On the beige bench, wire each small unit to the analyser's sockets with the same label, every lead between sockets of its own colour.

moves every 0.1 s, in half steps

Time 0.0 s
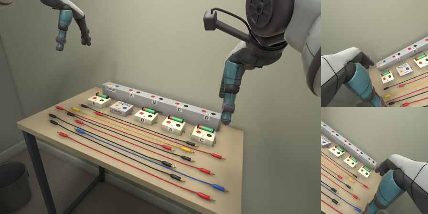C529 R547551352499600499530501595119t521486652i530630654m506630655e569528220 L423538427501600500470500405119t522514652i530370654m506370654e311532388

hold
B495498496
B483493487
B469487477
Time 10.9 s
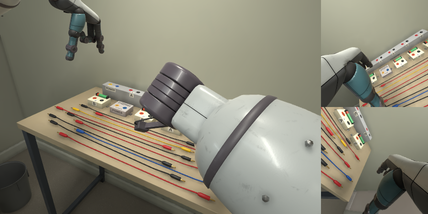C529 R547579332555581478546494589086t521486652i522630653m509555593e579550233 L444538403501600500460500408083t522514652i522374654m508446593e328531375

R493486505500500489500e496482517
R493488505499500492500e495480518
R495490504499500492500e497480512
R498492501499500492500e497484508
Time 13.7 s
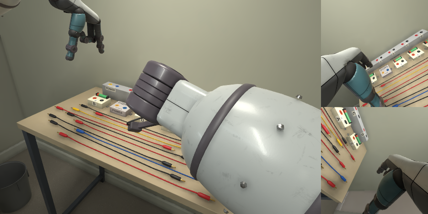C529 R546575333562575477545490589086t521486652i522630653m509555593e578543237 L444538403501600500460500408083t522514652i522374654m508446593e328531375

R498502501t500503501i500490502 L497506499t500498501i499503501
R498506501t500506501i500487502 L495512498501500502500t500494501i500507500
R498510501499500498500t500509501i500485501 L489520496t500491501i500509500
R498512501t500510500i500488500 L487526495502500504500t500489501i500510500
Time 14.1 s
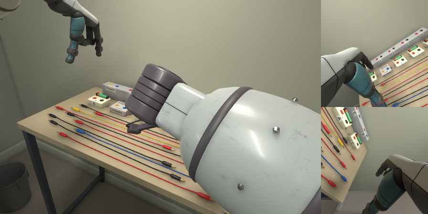C529 R546576333563574477544490589070t522494653i522614654m509555593e578544238 L442541402500600501460500408073t522508653i522384655m508446593e326533375

R497514503t500510500i500489500 L482534493502498505500t500489501i500509500
R497518503t500510500i500490500 L481540491503498507500i500510500
R497522503t500511500i500489500 L480544489505498507500t500496499i500511500
R497524503t500511500i500489500 L478546490506498508500t500494499i500511500
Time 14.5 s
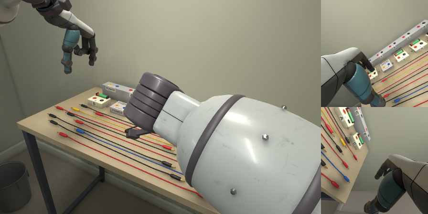C529 R545580334563574477545490589051t522507653i522601654m509555593e578545239 L438549400495600504462502408056t522497654i522396655m508446593e323536375

R497522503t500512500i500489500 L477548488504498509500t500491500i500511500
R497522503t500511500i501489500 L478548490505498511500t499490500i500511500
R497524503t500511500i501489500 L480548489505498511500t499490500i500511500e488506497
R497524503t500510500i501489500 L480548489507498512500t500490500i501511500
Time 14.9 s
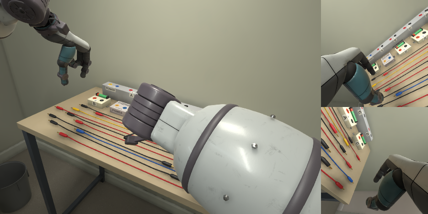C529 R545585334563574477545490589030t522520653i523587654m509555593e578547240 L433560398487599508463502407037t521485654i522410655m508446593e320539374

R497522503t500510500i501490500 L480546489507498512500t500491500i501511500
R497524503t500510500i500496500 L481548491506498515500t501490500i501506500
R498526505502500499500t500510500i500497500 L483548490506498515500t500489500i500506500
R498526505t500506500i500501500 L483552490509498516500t500489500i500504500
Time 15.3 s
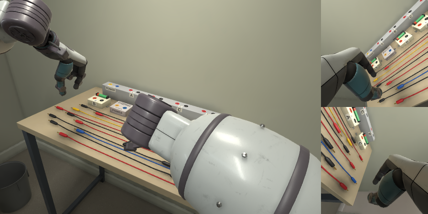C529 R544590335563574478545489589015t522532653i523580655m509555593e578549241 L428570396477597513464504407020t521473654i523419655m508446593e319541374

R497524503t500504499i501493499m500500498e500502509 L484550489509498516500t500489500e505504502
R496524502499502498500t499500500i500500501m499500500 L484550489509496516500t500497499i501504499e506502504
R496524502t500503500i500499500 L485548491510496518500t501491497i502510497m500500497e514488503
R497526503t500504499i500497499m500499500 L485550491510496518500t500498500i500499500m500499500e515476500
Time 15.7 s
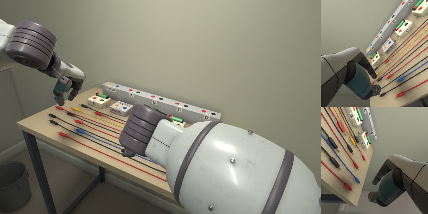C529 R543595336564574477545489588011t521535653i523578655m508555593e578550243 L425580395465592519466507406007t522464652i524427653m508446592e320541375

R499528503t501513497i502487496m500500496 L487550490510498518500t500499500i499500500e514466498
R499526503t500501500i500501500m501500500 L488552492510498518500t500495499i500504499m500500498e520470500
R499526503t500501500i500501500m500500501 L488552492510496518500t501487497i502512497m500500496e531484506
R498528501t499495502i498508502 L491554493510496518500t499502501i499497501m500500501e534488509
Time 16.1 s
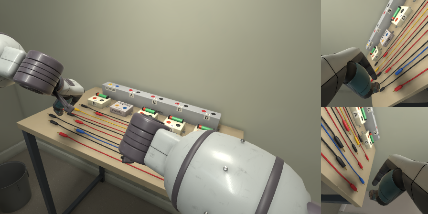C529 R543601336564574477545489588005t522539652i524575654m509554592e578553245 L421591393454585525467509406000t522456651i525432652m508446589e324536375

R499528503i499504501 L491554495510498518500t499504502i498491502e537474506
R499530503 L492554492510498518500i498490502m500500503e542470506
R498528501502500499500 L493552494509496516500e544472507
R498528501 L496550495507496512500e543492509
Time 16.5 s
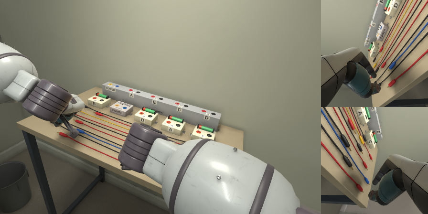C529 R543607336564574477545488588009t521537653i523578654m509554593e578555246 L419602392443577529468512406009t521463653i523422655m508445593e333531376

R499524503 L497544499506498508500e533506510
R499520503 L497538499503500507500
R498514501 L497526499
R499510498 L499518498
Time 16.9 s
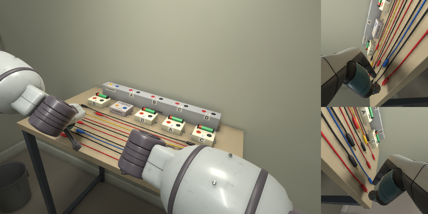C529 R542611337564574477545488588009t521537653i523578654m509554593e578557247 L419609392440574531468513406009t521463653i523421655m508445593e338533378

hold
R500502500
L500500500
hold
R500500500499500498500 L500502500
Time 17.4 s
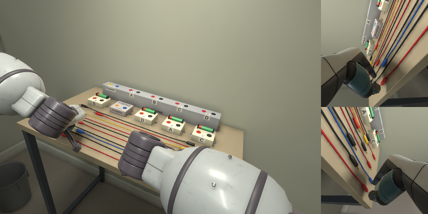C529 R542611337564574477545488588009t521537653i523578654m509554593e578557246 L419610392440574531468513406009t521463653i523421655m508445593e338534379

R498506501498500496500 L504506498502500504500e518490501
R494514501497500493500 L505514496503500507500e531478502
R492522501494500485500 L507520495506502515500e557474501
R493528503491500480500 L507526495508502518500e563484505
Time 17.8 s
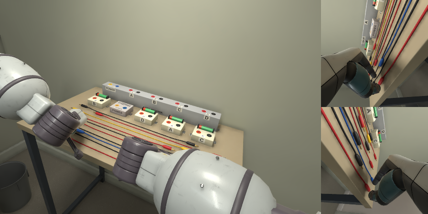C529 R541614337569568475544488589009t521537653i523578654m509554593e577558251 L419613391435568533466514407009t521463653i523421655m508445593e345530379

R493530503492500482500e487488549 L507528495508502518500e556496508
R496528502494500487500e485468541 L503528497506502513500
R498518501497500493500e490476526 L499520498503502507500
R498510501 L500512500
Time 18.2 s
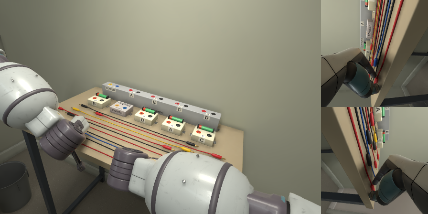C529 R541619337575560473543487589008t519538653i523578654m509554593e575554259 L420617391430561537464514408008t518462653i523421655m508445593e354531380

Rt502500500 L500510500t503501500
R502506499t504499500 Lt505502500
hold
Rt505499501 Lt507502501
Rt504500501 Lt506501501i500501500
R500508500t503503501i500497501 L498508501t505497501i501504500
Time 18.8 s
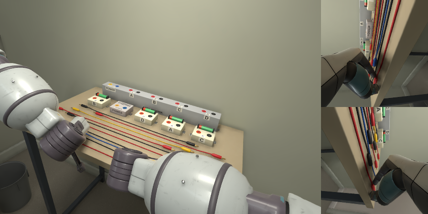C529 R541619337575560473543487589008t518538653i523578654m509554593e574554260 L420618391430561537464514408008t517462652i523421655m508445593e355531380

R502510499500500500500t503504501 L498510501t504497501
Rt504505500i501495500 Lt504497501i500504500
R503508501t504505500i501493499 Lt505496501i501505500
Rt504506500i501493499 Lt505495500i501506500
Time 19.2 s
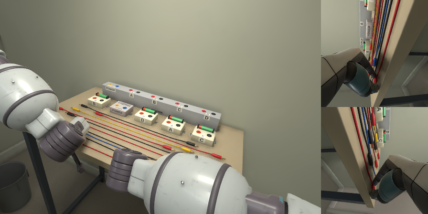C529 R541619337575560472543487589002t517542653i524575655m509554593e574555260 L420618390430561537464514408005t516459653i523423655m508445593e355531380

Ri501493500 L497510503t505493500i501507500
Rt504505500i501493499 Lt505493500i501508499
R502506499t504502499i501495498 L496508502i501509499
R502496499t504505498i502492497m500500498e500492496 L496498502t504498499i501507498
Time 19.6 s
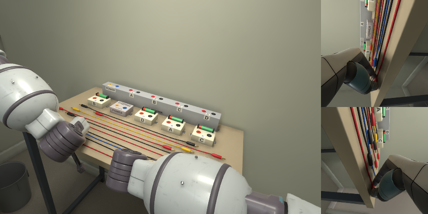C529 R541619337575560473543487589000t518545653i524573656m509554593e574555260 L420618391430561537464515408000t517454653i524426656m508445593e355531380

R498484496503500501500t504508497i502490496m500499496e498472496 L495486498502498499500t504496498i502510497m500500498
R490470487512500497500t503508498i501493498e492436508 L494472485511498495500t504491497i502512496m500501496e510458489
R483462477520500491500t501504499i500497499m500500496e478398519 L494464470519498489500t502493498i501506498e540424476
R482480473524502490500t501505499i500496499m500500496e465390535 L494480466523498488500m500500496e565420474
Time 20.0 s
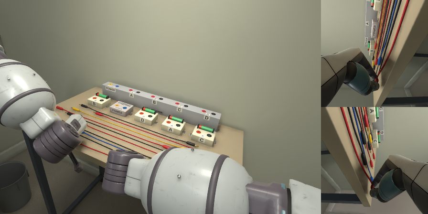C529 R540615335576560476543481588000t520545653i524572655m509554589e572542261 L419614389431561540465520409000t520456653i524429655m508446590e358523378

R484512474520502491500m500500496e456408554 L493512468520498491500t501493498m500500496e580446478
R492530486513502494500t501506498i501494498m500500496e464446548 L497528484513498494500t501492498i501507498m501500496e567476488
R497528497t501507498i501493498m500500497e480482530 L500530496t501491498i501508498m501500496e539500498
R499522503i501494498m500501497e493504518 L500522500t501492498i501507498m500500496
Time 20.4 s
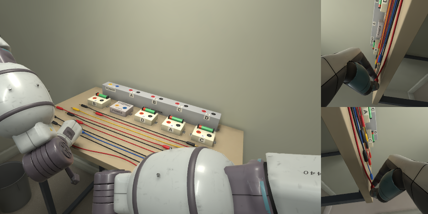C529 R537618331580558483542468585000t520545653i524572655m509554584e566530270 L418617384434560547467533412000t519455653i524429656m509446585e371516375

R500514500t501506499i501495499m500501497 L500514500t501495499i501505499m500499497
R500512500t501504499i501496499m500501499 L500512500t501495498i501506498m500499499
R501514502m500500501 L499516503t502494499i501508498
R502514504t501504499i501494498m500500502 Lt503494499i502510497
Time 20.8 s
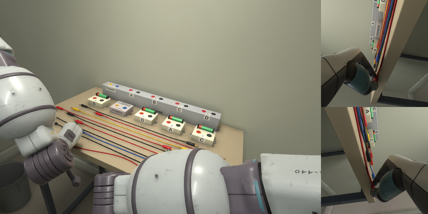C529 R537620331580558483542467585000t518546653i524573655m509555582e565531271 L418618384434559547468534412000t517453652i524427656m509445582e372518376

Rt502504499i501492498 L499512503t504495499i502511497m500500499
Ri501491497m500500499 Lt505495499i502512496m500500498
Rt504505499i501490497 Lt506494499i502513496m500500497
Rt505506499i502488497m500500498 L499510503t506493498i503515495
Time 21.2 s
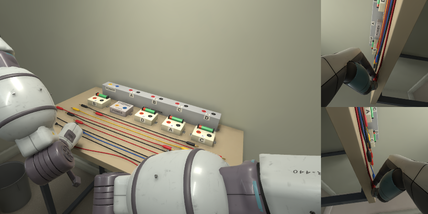C529 R537620331580558483542467585000t517547652i524574655m509555582e565531272 L419619384434559547468534412000t516452652i524426656m509445581e372518376

R501502502499500503500t505512496i503483494 L501502502t506488496i503520493m500500499
R499490503500498504500t506516495i504479493m500501498 L501492502497500497500t507484495i504524492
R496474506502498510500i504479492e512496467 L506476504494502492500
R492454512505498515500t505516495i503482494m500501498e523504447 L509456505492502486500i504520493m500499499
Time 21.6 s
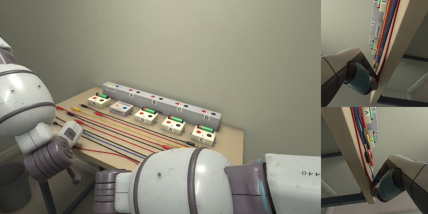C529 R537618332578561484543468585000t518546653i525571655m509556580e567530268 L419617385436562546468533411000t517454653i524429656m509445580e369516375

R490436522508498523500t504511497i501489496e529506431 L514436511487504480500t505488497i502513496e421452478
R490426533509496531500t504508498i500492497e531514421 L517426523484504472500t505491498i501509497
R489422550512494538500e527508423 L522420536480504465500t504489497i500511496
R490422563513494545500t504510497i501490497 L527422547476506460500t505486495i502513495e358504479
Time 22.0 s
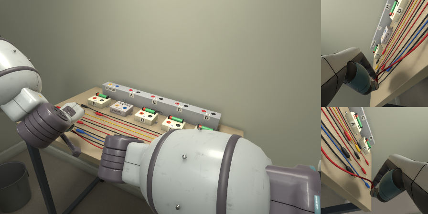C529 R534604339563577490547473584000t519545653i524572655m509556579e572532253 L424603389450577539472528408000t518455653i524429656m509444579e349508370

R488422577515492550500t503513496i502487496e514510448 L530424559474508455500t504483494i502515494e348554492
R488424588517492554500t503515495i502485495e516528462 L530426570472508451500t504482494i503517494e355598502
R492430597518492556500t503517494i502483494e512524477 L533432580471506447500t504480493i503519493e381620506
R494438601518492557500t504519493i503482493e505514491 L533440586469508448500e408614503
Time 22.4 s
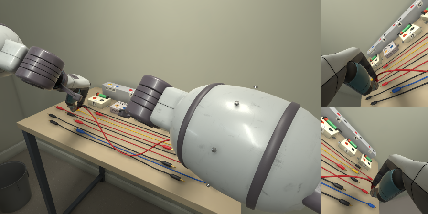C529 R530589358531595501552483584000t519546653i524571655m509556579e575535246 L432587401481595523475518405000t518454653i524429655m509444579e321524370

R492444606518492557500e501510506 L533446590471508449500i503520493
R492450611518492557500t504518494e501516517 L536450591472508447500
R492456617520492557500e498518529 L539456594471506447500
R492464621520494557500e495526544 L541464600471506447500
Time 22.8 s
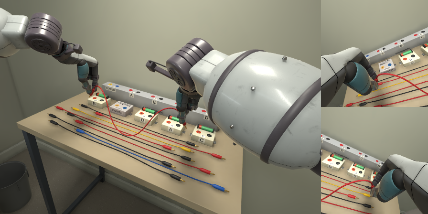C529 R526578381490599513552494585000t519546653i525571655m509556579e574537250 L441576419517598502474506404000t517454653i524430656m509444579e311536369

R487474626518494556500e492530556 L545474603473506448500
R488484627516494552500e487530565 L545482603475506452500
R487492615515496544500 L542492591478506459500
R489498599513498534500 L537500575484504468500
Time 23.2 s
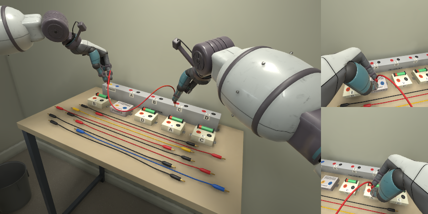C529 R522573407456587521549504587000t518546653i525571655m509556579e571543263 L451571439547586482470497405000t517454653i524430656m509444579e315545373

R488502573510498524500 L530502554490502476500
R491506550506498515500 L521506534494500485500
R494506527505500507500 L512506519497500493500
R496502511503500503500t504515495i502486495 Lt506484495i503516494
